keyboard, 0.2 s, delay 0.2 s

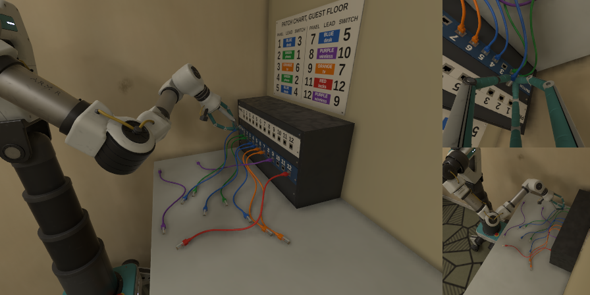R 36 282 860, 53 76 39, -56 -3 82, 7, tips 0 -21 199, 5 1 200, -4 0 200. Base. Camera 1262, -3 40 92, 100 6 0

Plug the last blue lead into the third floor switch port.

> d5 f19 q2 l1 z2
